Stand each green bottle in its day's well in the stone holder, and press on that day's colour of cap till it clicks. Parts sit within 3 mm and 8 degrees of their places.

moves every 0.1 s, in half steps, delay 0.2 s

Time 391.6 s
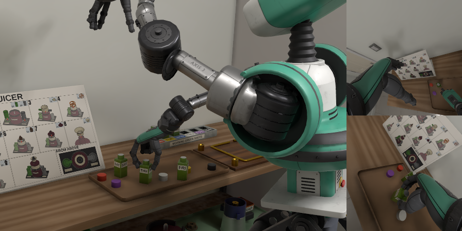C516 R486642607501600500407500536036t515523624i523573625m506574625r490540566l479539560e579577646 L461536602501600500587499451096t515512623i521394624m504394625r487393622l472396602e496537523

Rt500506498i500499499m500500499r500500498l500500498
R501500502t501516495i499497498m500497497r500500497
R500490504t502521493i499493497m499494496r500500497l501500497
R502476512t502518495i499491498m499492497r500500497l501501497
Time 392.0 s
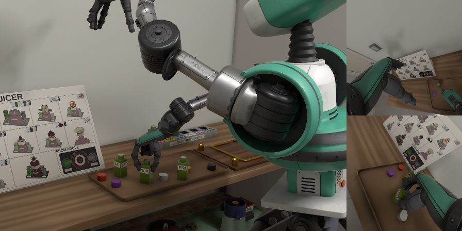C516 R487643607500600500407500536029t515526624i524569625m506570625r490540565l478539559e579578646 L461536602501600500587499451096t515512623i521394624m504394625r487393622l472396602e496537523

R511466539500504500500t502519494i499487497m499489496r500500497e526476516
R522464568500506500500m500489497r500500497l501501498e545470522
R527464592500510500500r500500497l500500498e560472525
R529464604500512500500i498489497l500500498e566476522
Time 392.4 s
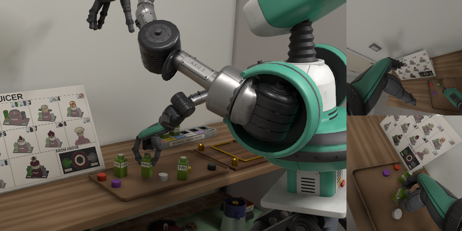C516 R488638612501600501407500537026t515528624i524569625m506569624r490540562l479540556e581576648 L461536602501600500587499451096t515512623i521394624m504394625r487393622l472396602e496537523

R532468610500512500500r500501497l500500498e566478518
R532468610500514500500
R531470608500514500500r500501498l500501498
R530472610500516500500
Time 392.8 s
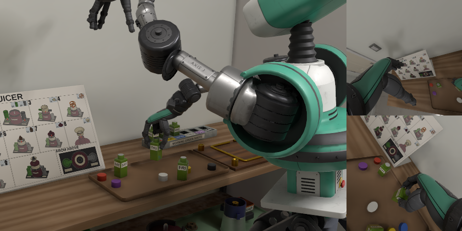C516 R495631634500600500410500544026t515528624i523569625m506569625r490541558l479540553e594571652 L461536602501600500587499451096t515512623i521394624m504394625r487393622l472396602e496537523

R530474610502516499500
R533476611502516499500r500501499l500501499
R532476610500516500500e534486500
R533478611500516500500e527486500
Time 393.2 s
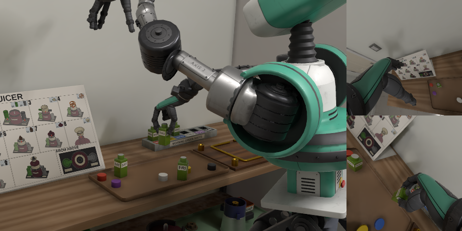C516 R501626656501600500416500554026t516528624i523569625m506569625r490541557l478541552e605568654 L461536602501600500587499451096t515512623i521394624m504394625r487393622l472396602e496537523

R531478612503516501500t501520494r499501499e518490500
R533482611503516501500e513494500
R533486611502516499500
R533486611502516499500
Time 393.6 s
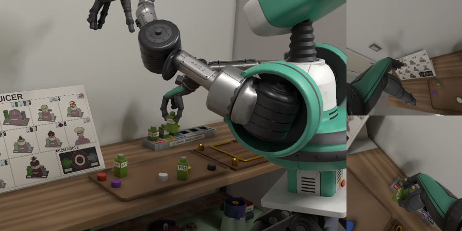C516 R508622679500600500422500563026t515528624i523569625m506569625r490542556l478542551e611566653 L461536602501600500587499451096t515512623i521394624m504394625r487393622l472396602e496537523

R531492612502516499500
R532496614501514502500
R533508611501512502500
R531522603503512501500
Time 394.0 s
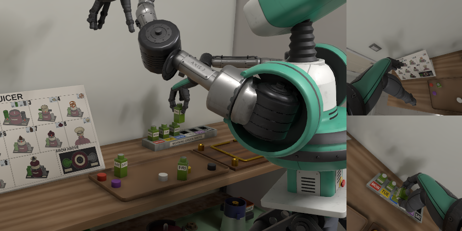C516 R515620702501600500430501571026t515528624i523569625m506569625r490543556l478542551e611565653 L461536602501600500587499451096t515512623i521394624m504394625r487393622l472396602e496537523

R523544574502508499500
R513560543502506499500e474514498
R504558516
R499546503
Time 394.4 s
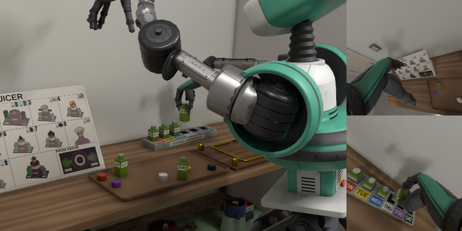C516 R521626720500600499435501576026t515528624i523569625m506569625r490543556l478542551e606568653 L461536602501600500587499451096t515512623i521394624m504394625r487393622l472396602e496537523

R501526497
R502508499
hold
hold
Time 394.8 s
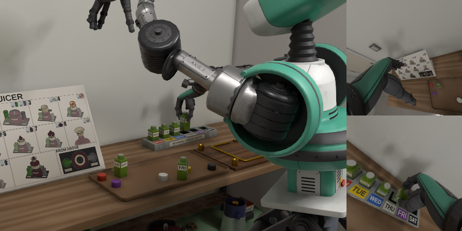C516 R521635722501600500436500577026t515528624i523569625m506569625r490543556l478542551e603570653 L461536602501600500587499451096t515512623i521394624m504394625r487393622l472396602e496537523

R499498498
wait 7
R498504496
R495512496
R495520496
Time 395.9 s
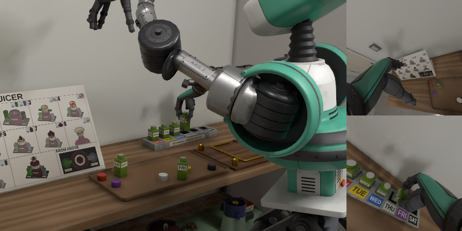C516 R521635722501600500436500577026t515528624i523569625m506569625r490543556l478542551e603570653 L461536602501600500587499451096t515512623i521394624m504394625r487393622l472396602e496537523

R499522498
R502522499
R502522499t501515496i500492498m500493498
R500518500t500505499i500497499m500497499
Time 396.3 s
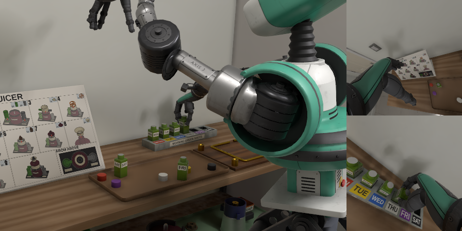C516 R520639721501600500436500577026t515528624i523569625m506569625r490543556l478542551e602572653 L461536602501600500587499451096t515512623i521394624m504394625r487393622l472396602e496537523

R500512500t500499500i500501500m500501500
R499506498t500499500i499502500m500501500
R501498497t500499500i500502500m500502500
R502484499t500498500i500502500m500502500
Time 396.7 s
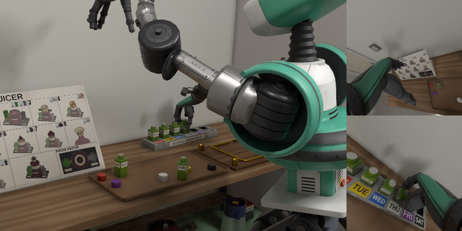C516 R520642721500600500436500577029t515526624i523570625m506570625r490543556l478542551e601573653 L461536602501600500587499451096t515512623i521394624m504394625r487393622l472396602e496537523

R500464500t500493500i500506500m500506500r500499501l500499501
R500446491t500492500i500507500m500506500r501497503l500500503
R500440475500496500500i500504500m500504500r500498506l500499504
R498448440498490501500r500499504l501497504
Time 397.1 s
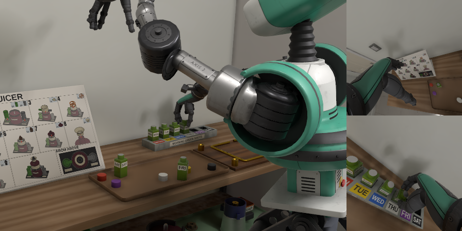C516 R520639721500600500436500577035t515523624i523573625m506573625r490542556l478542551e602572653 L461536602501600500587499451096t515512623i521394624m504394625r487393622l472396602e496537523

R498464406498484501500r500500503l501498505
R498480384498480501500r500501504
R498490379497478499500t500499500r500500504e550486497
R497496377497476499500r500500503l500500502e543484496
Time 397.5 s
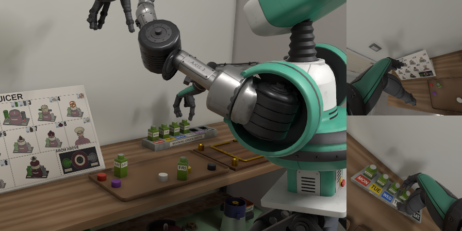C516 R520628707500600501430499571045t515517624i523577625m506577625r490540562l478539557e611568653 L461536602501600500587499451096t515512623i521394624m504394625r487393622l472396602e496537523

R497500377497476499500r500500502
R496504376497474499500
R497504377497472499500l501500500
R497506377498472501500
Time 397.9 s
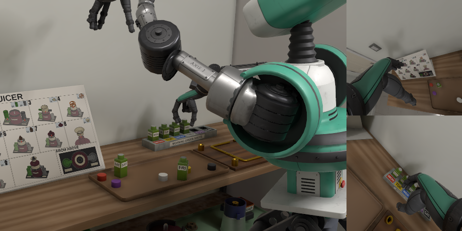C516 R519627683500600501419500559046t515516624i523577625m506577625r490540566l478539560e621566652 L461536602501600500587499451096t515512623i521394624m504394625r487393622l472396602e497537523

R497506377498474501500
R499510377497474499500
R498510379499474498500
R498510379499476498500
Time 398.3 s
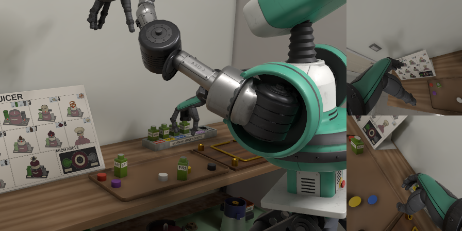C516 R518629658500600501409499542046t515516624i523577625m506577625r490540566l479539560e625566652 L461536602501600500587499451096t515512623i521394624m504394625r487393622l472396602e497537523

R497510382498476501500
R497510382498478501500
R499510390499482498500e463506506
R499508412499488498500
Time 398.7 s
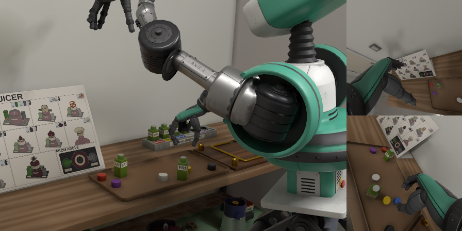C516 R518631633500600501403500526046t515516624i523577625m506577625r490540566l479539560e622567652 L461536602501600500587499451096t515512623i521394624m504394625r487393622l472396602e497537523

R499506442500492500500
R500504470498496501500
hold
hold
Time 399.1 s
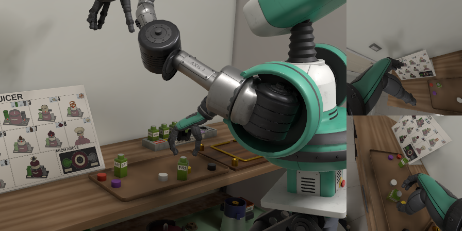C516 R517633617500600501402500518046t515516624i523577625m506577625r490540566l479539560e616569653 L461536602501600500587499451096t515512623i521394624m504394625r487393622l472396602e496537523

hold
hold
R497510499t500502500i501498500m500498500
R496520497t501505500i500499500
R496534497t500502500i500499500m500499500
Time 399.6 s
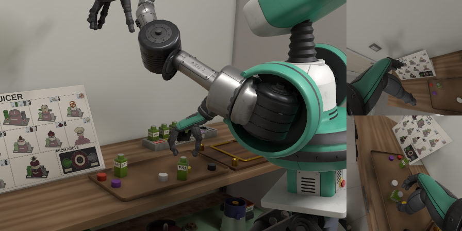C516 R517633617500600500402500518046t515516624i523577625m506577625r490540566l479539560e616569653 L461536602501600500587499451096t515512623i521394624m504394625r487393622l472396602e496537523

R497542499t500505500i500498500m500498500
R499540498t500501500
R502528499t500506500i500493500m500493500
R502514499t500510500i500489500m500488500
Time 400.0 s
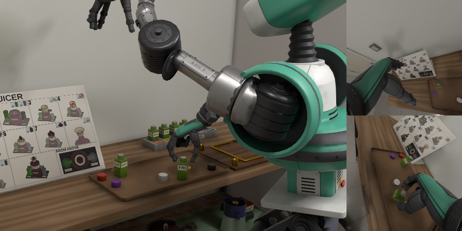C516 R516638617500600500402500518041t515519624i523576625m506576625r490540566l479539560e614572653 L461536602501600500587499451096t515512623i521394624m504394625r487393622l472396602e496537523

Rt500507500i500492500m500492500
Rt501505499i500500499m500500499r500500499l500500499
R500498500t502515495i499497498m500497497r500500497l500500497
R499484503t502520493i499494498m499493496
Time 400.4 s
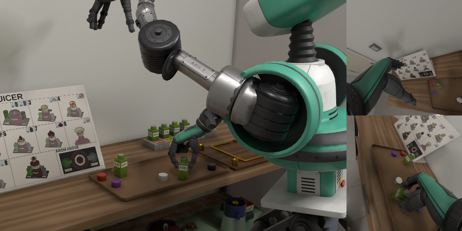C516 R516643617500600500402500518028t515524625i524568626m506568626r490540566l479539560e613573653 L461536602501600500587499451096t515512623i521394624m504394625r487393622l472396602e496537523

R499464512500502500500t501517495i499492498r500500497l501500497
R504446543500506500500t501518495i499488498m499488497r500500497l501501498
R509438574500510500500i499488497l501501498
R511440598500514500500r500500497l500500498
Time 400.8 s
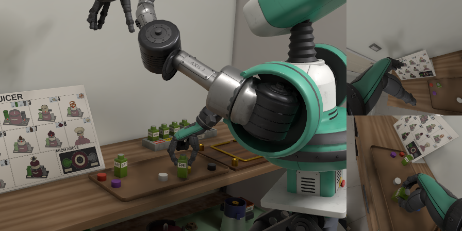C516 R516640617500600500402500519027t516528623i524570625m506569625r490540563l479539557e614572653 L461536602501600500587499451096t515512623i521394624m504394625r487393622l472396602e496537523

R512448606500516500500t501520494m500490496l500500498
R513456612502518499500i499490498r500501497l500500498
R512460613502520499500
R513466615500520500500r500501498l500501498
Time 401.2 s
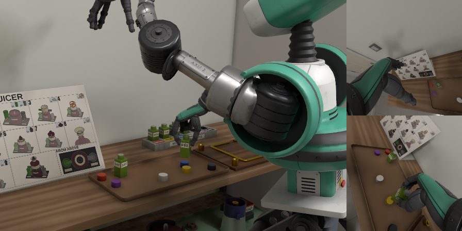C516 R519628635500600500404500527026t515527624i524568625m506568625r490540559l479540554e624567652 L461536602501600500587499451096t515512623i521394624m504394625r487393622l472396602e496537523

R514470617500522500500
R514472617503522501500
R514476617503522501500r499501499l500501499
R514480619502522499500
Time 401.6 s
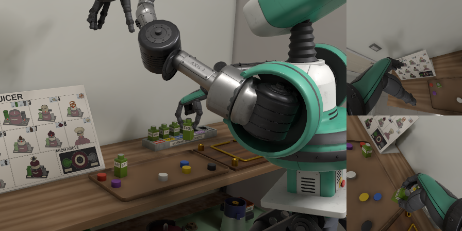C516 R522621659500600500409501541026t515527624i524568625m506568625r490541557l479541552e629564650 L461536602501600500587499451096t515512623i521394624m504394625r487393622l472396602e496537523

R514484619502522499500
R514488619502522499500e481492507
R517494620502522499500e474494507
R515498621503520501500
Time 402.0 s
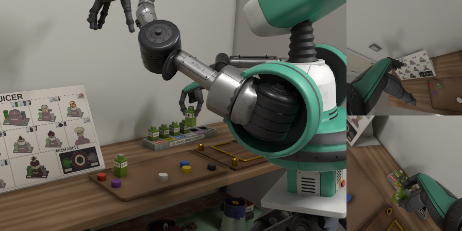C516 R525616683500600500416500554026t515527624i524568625m506568625r490542556l478542551e628564651 L461536602501600500587499451096t515512623i521394624m504394625r487393622l472396602e496537523

R516510618502520499500
R515520616503520501500
R513534612503518501500
R512554597502516499500
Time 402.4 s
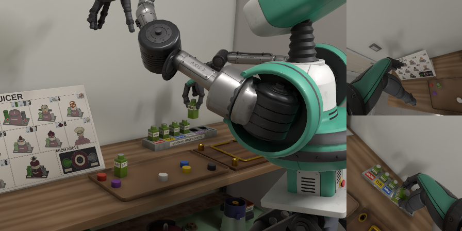C516 R528616708500600499425501566026t515527624i524568625m506568625r490542556l478542551e621564652 L461536602501600500587499451096t515512623i521394624m504394625r487393622l472396602e496537523

R508572577502514499500
R506568546503510501500
R503552519503506501500
R502528504
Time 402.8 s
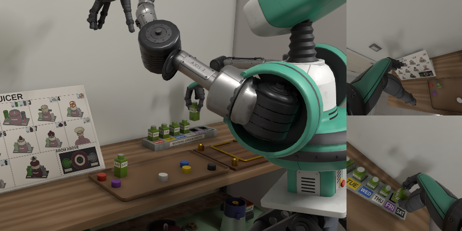C516 R531627728500600499433501574026t515527624i524568625m506568625r490542556l478542551e609568653 L461536602501600500587499451096t515512623i521394624m504394625r487393622l472396602e496537523

hold
hold
hold
hold
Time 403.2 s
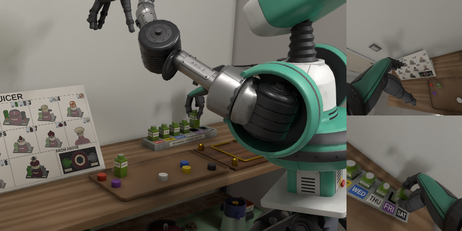C516 R531634731500600500435500576026t515527624i524568625m506568625r490542556l478542551e606571653 L461536602501600500587499451096t515512623i521394624m504394625r487393622l472396602e496537523

R496508497
R494514497
R496522497500498500500
R500524500
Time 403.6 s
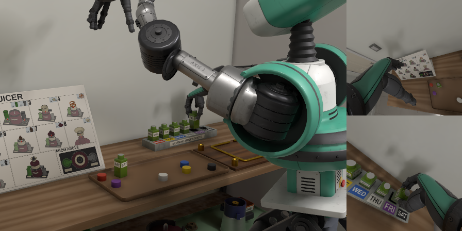C516 R531635730500600500435500576026t515527624i524568625m506568625r490542556l478542551e605571653 L461536602501600500587499451096t515512623i521394624m504394625r487393622l472396602e496537523

R500526500
R499524498t502515496i499492498m500493498r500501500
R500518500t501505499i500497499m500498499
R502514499t500499500i500501500m500501500r500499500
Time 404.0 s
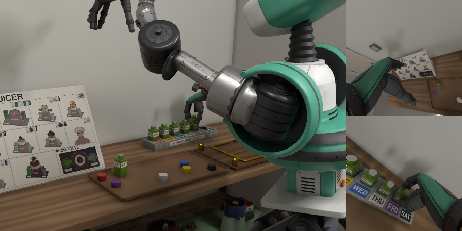C516 R530640730500600500435500576026t515527624i524568625m506568625r490542556l478542551e604573653 L461536602501600500587499451096t515512623i521394624m504394625r487393622l472396602e496537523

Rt500499500i500501500m500501500r500499500
R499502498t500499500i500502500m500502500
R499488498t500498500i500502500m500502500
R497468495t500494500i500506500m500506500r500500501l500499501e513478502
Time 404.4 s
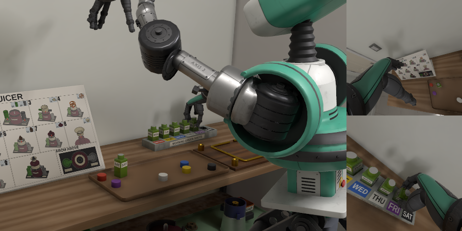C516 R531642730500600500435500576030t515525624i524570625m506570625r490542556l478542551e603574653 L461536602501600500587499451096t515512623i521394624m504394625r487393622l472396602e496537523

R487444475t500492500i500507500m500507500r500498503
R472430451500498500500r500499506l500499504
R459438426500496500500r500499504l501499503
R448456410r500500503l501499506
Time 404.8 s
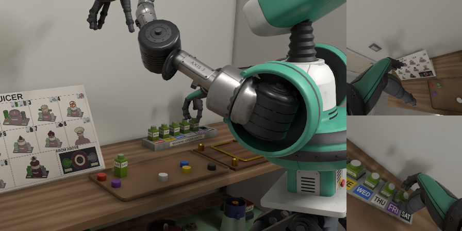C516 R528635727500600500435500576043t514518624i524576625m506576625r490540558l478541552e605571653 L461536602501600500587499451096t515512623i521394624m504394625r487393622l472396602e496537523

R444474401497496499500r500500502
R443482399497496499500r500500502l500499504
R443488399498494501500r500500502l500500502e494492501
R442492397r500500502e485492501
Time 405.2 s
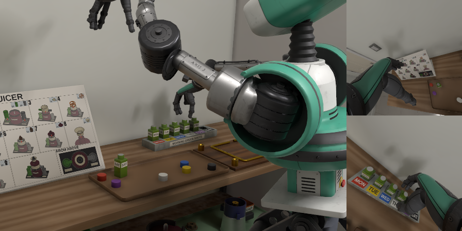C516 R518626709500600500433500574047t514516624i524577625m506578625r490540563l479540558e610567653 L461536602501600500587499451096t515512623i521394624m504394625r487393622l472396602e496537523

R442496397499494498500r500500502
R442500397499494498500
R443504399r500500501
R443504399498496501500
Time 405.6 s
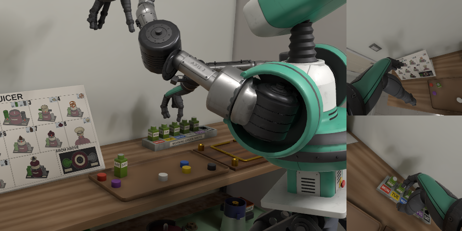C516 R506625688501600501430500572047t515516624i524577625m506578625r490540565l478539559e607566654 L461536602501600500587499451096t515512623i521394624m504394625r487393622l472396602e497537523

R443504399498494501500e453502495
R443506399500494500500e444500493
R443508399500494500500e438504489
R443510399e434506485
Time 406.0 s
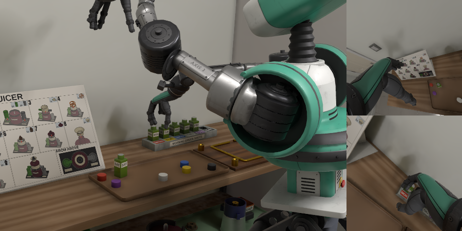C516 R494626667500600500428500569047t515516624i524577625m506578625r490540566l478539559e599567653 L461536602501600500587499451096t515512623i521394624m504394625r487393622l472396602e497537523

R443512399500496500500
R443510399500496500500
R445512398500496500500
R444514401500496500500e425510465
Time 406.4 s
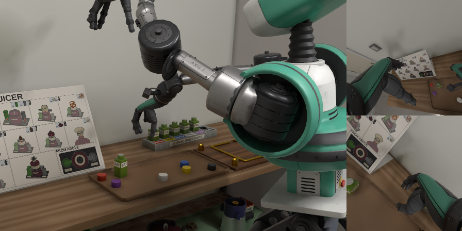C516 R482628647500600501426500567047t515516624i524577625m506578625r490540566l478539559e585568650 L461536602501600500587499451096t515512623i521394624m504394625r487393622l472396602e496537523

R445514403500496500500e428506461
R448512410e430508457
R460512428500498500500e448510464
R473508453
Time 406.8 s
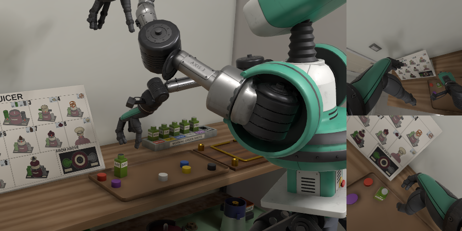C516 R470631626500600500424500565047t515516624i524577625m506578625r490540566l478539559e570570643 L461536602501600500587499451096t515512623i521394624m504394625r487393622l472396602e496537523

R487502480
R496500493
hold
hold
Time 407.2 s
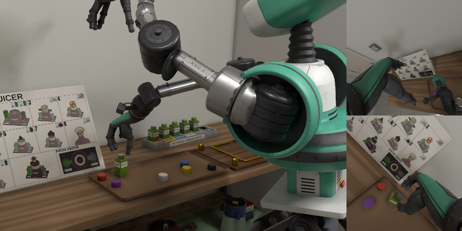C516 R465632618501600500424500565047t515516624i524577625m506578625r490540566l478539559e562572637 L461536602501600500587499451096t515512623i521394624m504394625r487393622l472396602e496537523

hold
R504506498t500502500i500498500m500498500
R504518495t501505500i499498500
R504536495t500502500i500498500
R503546496t501505500i500497500m500498500
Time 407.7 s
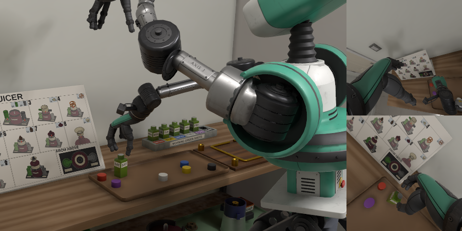C516 R466633617501600500424500565045t515517624i524577625m506577625r490540566l478539559e562572637 L461536602501600500587499451096t515512623i521394624m504394625r487393622l472396602e497537523

R501542497t500501500i500498500
R499528498t500506500i500493500m500493500
R500514500t500510500i500489500m500489500
Rt500503500i500497500m500497500
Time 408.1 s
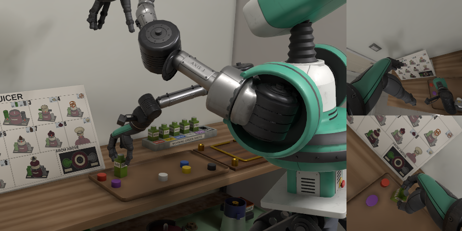C516 R466642617501600500424500565038t515521624i524574625m506574625r490540566l478539559e562576636 L461536602501600500587499451096t515512623i521394624m504394625r487393622l472396602e496537523

R502500499t501509498i499497499m500497499r500500499l501500499
R502498499t501517495i499494498m500494497r500500497l501500497
R501488502t502521493i499490497m499491496
R505474509t501519494r500500497
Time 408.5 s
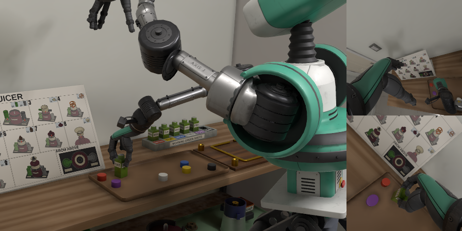C516 R466643617501600500424500565029t515525624i524569625m506569625r490540566l479539559e561577636 L461536602501600500587499451096t515512623i521394624m504394625r487393622l472396602e496537523

R519462533t502520494i498488497m499489496r500500497l500500498e526474525
R539456561500502500500l500500498
R552458583500504500500m500490497r500500497l500501498
R557464592
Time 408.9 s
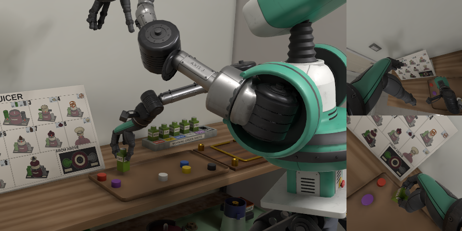C516 R468637621500600501424500565026t515527624i523568625m506568624r490540561l479540556e564575638 L461536602501600500587499451096t515512623i521394624m504394625r487393622l472396602e496537523

R557468597500502500500r500501497l500501498e578478541
R560470597500504500500e577478535
R560472597e576482528
R560474597499504498500t501520494r500501499l500501498e573486523
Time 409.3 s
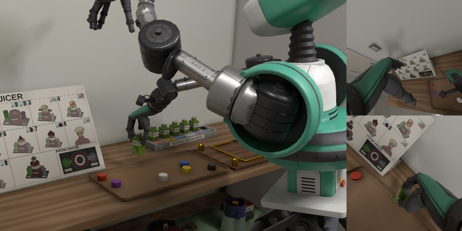C516 R480630640500600500425500566026t515527624i523568625m506568625r490540558l478541553e578570647 L461536602501600500587499451096t515512623i521394624m504394625r487393622l472396602e496537523

R561478599499504498500e570488518
R560478597500506500500e567488512
R560478597r499501499
R560480597500504500500
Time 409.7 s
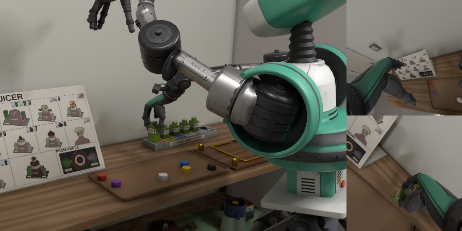C516 R493626660501600500427501569026t515527624i523568625m506568625r490541557l478542551e594567652 L461536602501600500587499451096t515512623i521394624m504394625r487393622l472396602e496537523

R561484599500504500500
R559482600502506499500
R560484602502506499500
R561486599500504500500
